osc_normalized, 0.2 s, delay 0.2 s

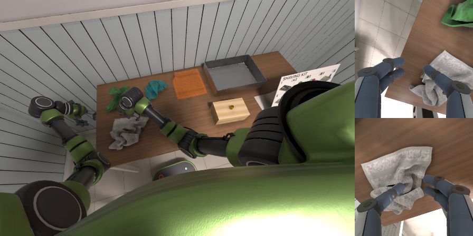R 497 139 131, 0 0 -100, -39 -92 0, 34, tips 0 -26 145, 12 25 147, -12 26 147. L 555 390 130, 0 0 -100, 27 -96 0, 34, tips 0 26 145, 12 -25 146, -12 -25 146. Base. Camera 93 -16 835, 41 -13 -90, -31 -95 0

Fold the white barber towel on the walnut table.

[0.049, -0.077, -0.118, -0.002, 0.003, -0.035, 0.46, 0.000, 0.000, 0.000, 0.000, 0.000, 0.000, 0.000, 0.000, 0.000, 0.036, -0.170, -0.114, -0.002, -0.004, -0.175, 0.45, 0.000, 0.000, 0.000, 0.000, 0.000, 0.000, 0.000, 0.000, 0.000, 0.000, 0.000, 0.000]
